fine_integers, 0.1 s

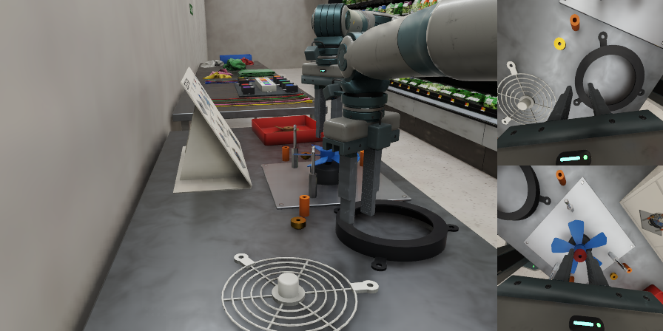R 572 -8 944, 0 0 -100, 87 -49 0, 30. L 484 300 887, 0 0 -100, -64 -77 0, 40. Camera 469 959 1189, 29 -90 -32, -96 -29 -3
57226,-808,94442,27132,15828,73,2983,48415,29963,88743,29496,-10691,21,3955

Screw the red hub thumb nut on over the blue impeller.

57277,-843,94227,27137,15817,66,1991,48333,30600,87107,29537,-10711,-14,3955
